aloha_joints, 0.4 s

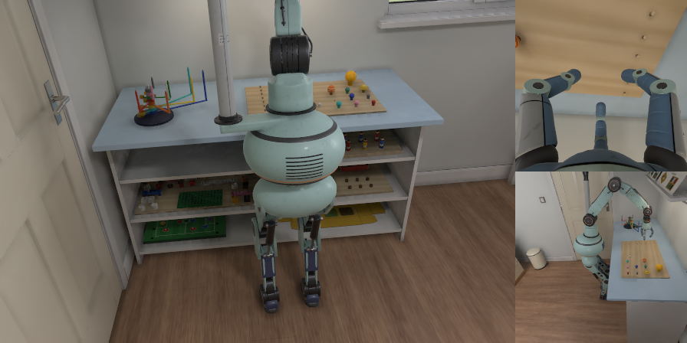R joints 10 31 99 3 43 -74, 499 -81 937, 1 2 -100, 46 89 2, 68, tips 0 -42 147, 36 21 147, -37 21 147. Torso joints 291. Base. Camera -1275 254 1536, 84 -9 -54, -14 -99 -5
[0.167, 0.535, 1.728, 0.056, 0.753, -1.295, 0.48, 0.000, -0.042, 0.147, 0.036, 0.021, 0.147, -0.037, 0.021, 0.147, 0.291, 0.000, 0.000, 0.000]

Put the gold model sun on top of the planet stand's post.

[0.364, 0.668, 1.524, 0.063, 0.834, -1.957, 0.48, 0.000, -0.042, 0.147, 0.036, 0.022, 0.146, -0.037, 0.021, 0.147, 0.291, 0.000, 0.000, 0.000]
